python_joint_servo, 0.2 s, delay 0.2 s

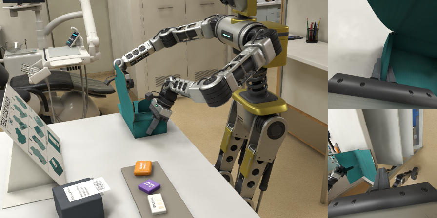R joints 72 48 -100 50 143 -75 -21, 501 -297 871, -6 70 -71, 6 -70 -71, 0. L joints 67 31 -95 108 33 -77 93, 475 84 875, 54 0 -84, 10 -99 7, 9. Torso joints 455. Base. Camera 700 1446 1502, -19 -91 -36, -97 23 -5
right.servo_j([1.262, 0.836, -1.750, 0.867, 2.502, -1.302, -0.363])
right.gripper.move(0.000)
left.servo_j([1.174, 0.541, -1.657, 1.882, 0.570, -1.337, 1.632])
left.gripper.move(0.009)
torso.move(0.455)
base.move(0.000, 0.000, 0.000)

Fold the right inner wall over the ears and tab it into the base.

right.servo_j([1.286, 0.863, -1.714, 1.013, 2.412, -1.233, -0.235])
left.servo_j([1.163, 0.552, -1.660, 1.882, 0.555, -1.313, 1.639])
left.gripper.move(0.000)
